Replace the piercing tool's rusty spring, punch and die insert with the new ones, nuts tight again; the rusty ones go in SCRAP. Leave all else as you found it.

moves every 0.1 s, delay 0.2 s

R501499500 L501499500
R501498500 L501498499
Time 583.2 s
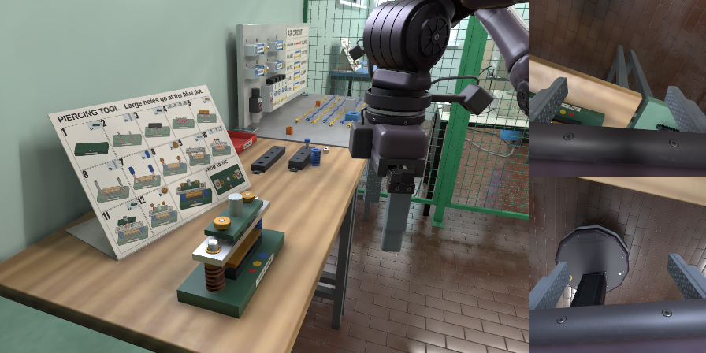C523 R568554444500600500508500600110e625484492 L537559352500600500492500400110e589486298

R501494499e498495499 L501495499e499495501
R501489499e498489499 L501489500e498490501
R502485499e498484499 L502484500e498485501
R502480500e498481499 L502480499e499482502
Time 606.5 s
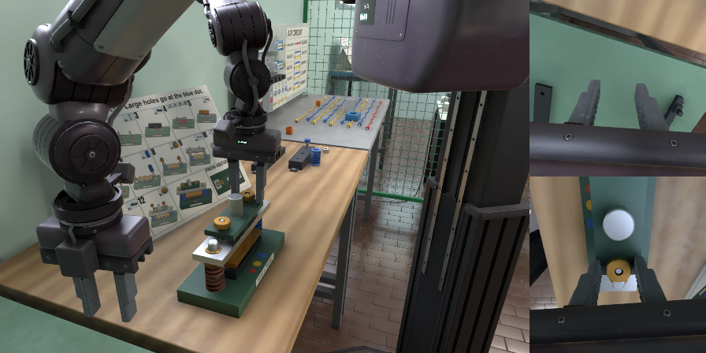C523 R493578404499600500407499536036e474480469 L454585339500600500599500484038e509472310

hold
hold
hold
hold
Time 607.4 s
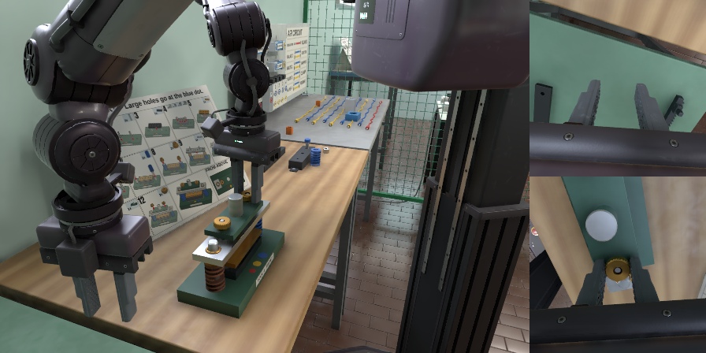C523 R493578405500600500408500540027e474481469 L454585339500600500599500484038e509472310

R501499500500446500500e500487495
R502499500500446500500
R502499500500446500500
R502499500500447500500e501486493
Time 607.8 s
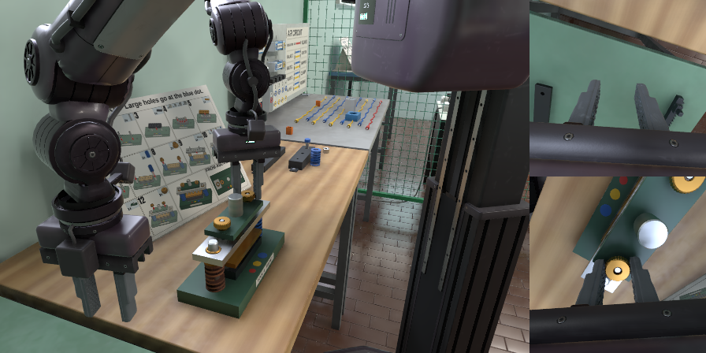C523 R493578405500600500409500459027e474475467 L454585339500600500599500484038e509472310

R502499500500446500500
R502499500500446500500
R502499500500446500500e502486492
R502500500500446500500
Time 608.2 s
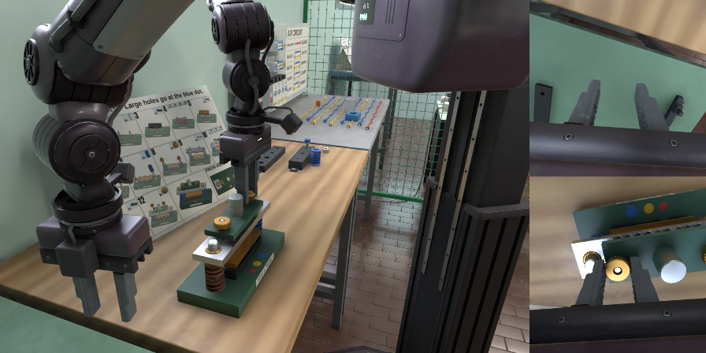C523 R493578405500600500479500402027e475468464 L454585339500600500599500484038e509472310

R502500500500446500500
R502500500500446500500e503486490
R502500500500446500500
R502500500500446500500
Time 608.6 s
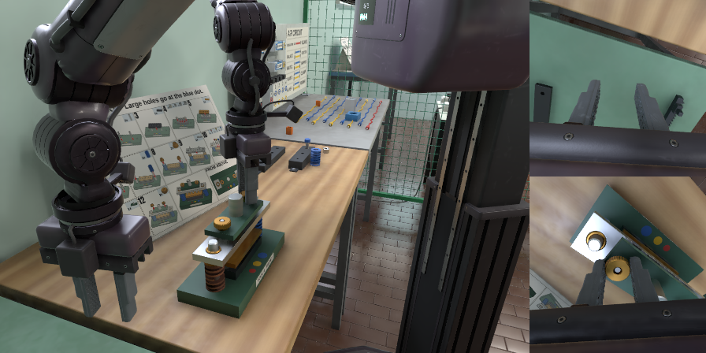C523 R493577405500600500549500413027e476463461 L454585339500600500599500484038e509472310

R501500500500446500500e505486489
R501500500500446500500
R502500500500447500500
R502500500500446500500e502495494
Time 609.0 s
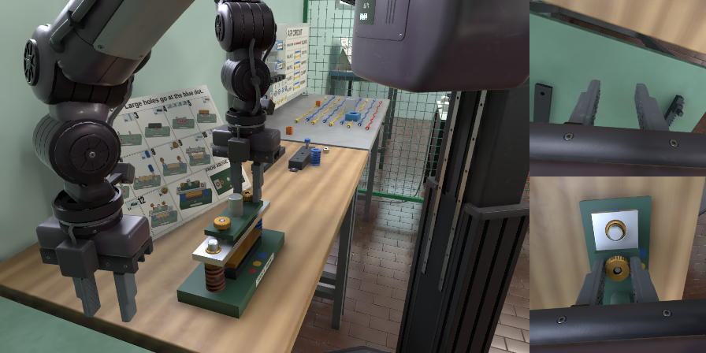C523 R493577404500600500599500488027e478455455 L454585339500600500599500484038e509472310

R501500500500446500500
R501500500500446500500e500501499
R501500500500446500500e498503503
R501500500500446500500e498503502
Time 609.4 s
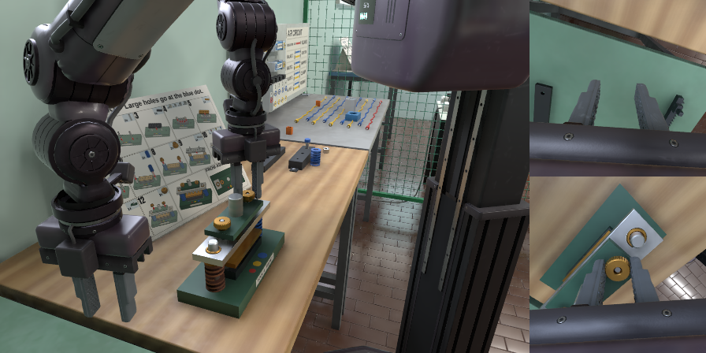C523 R493577405500600500582500557027e480452452 L454585339500600500599500484038e509472310

R501500500500446500500
R501500500500450500515
R501500500500469500510
R501499500500493500500
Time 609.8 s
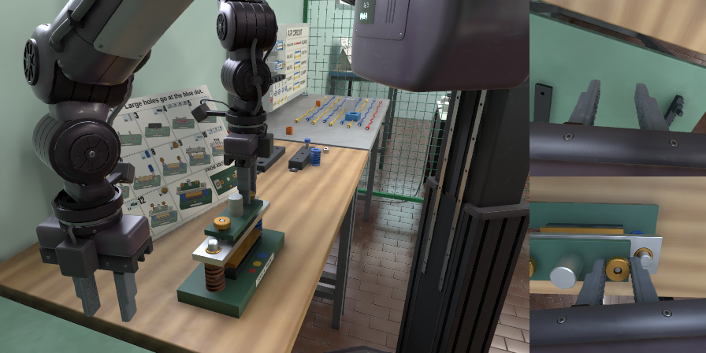C523 R493577405500600500515500599027e480452452 L454585339500600500599500484038e509472310

R501499500500522500500
R501499501500544500500
R500500501500552500500
R500500501500554500500
